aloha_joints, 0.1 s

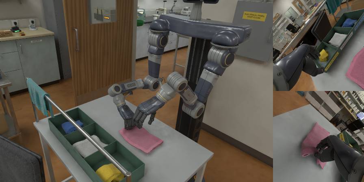R joints 4 9 1 83 42 -94 -92, 397 -108 32, 0 9 -100, 2 100 9, 5, tips 16 39 125, 22 60 125, 3 57 125, -13 53 121, -27 55 109. L joints -15 27 13 106 10 -94 -20, 518 115 244, 8 -4 -100, -90 42 -9, 43, tips 15 -18 124, 21 -76 125, 4 -76 125, -12 -76 122, -27 -78 109. Torso joints 677. Base. Camera 1069 623 794, -62 -63 -46, -73 68 4
[-0.267, 0.477, 0.234, 1.857, 0.169, -1.632, -0.344, 0.45, 0.015, -0.018, 0.124, 0.021, -0.076, 0.125, 0.004, -0.076, 0.125, -0.012, -0.076, 0.122, -0.027, -0.078, 0.109, 0.078, 0.164, 0.012, 1.443, 0.730, -1.645, -1.600, 0.05, 0.016, 0.039, 0.125, 0.022, 0.060, 0.125, 0.003, 0.057, 0.125, -0.013, 0.053, 0.121, -0.027, 0.055, 0.109, 0.677, 0.000, 0.000, 0.000]

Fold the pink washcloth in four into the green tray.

[-0.267, 0.477, 0.234, 1.856, 0.169, -1.632, -0.345, 0.45, 0.015, -0.018, 0.124, 0.021, -0.076, 0.125, 0.004, -0.076, 0.125, -0.012, -0.076, 0.122, -0.027, -0.078, 0.109, 0.070, 0.171, 0.008, 1.480, 0.734, -1.670, -1.561, 0.00, 0.018, 0.060, 0.116, 0.021, 0.049, 0.121, 0.004, 0.050, 0.123, -0.013, 0.053, 0.121, -0.028, 0.055, 0.109, 0.677, 0.000, 0.000, 0.000]
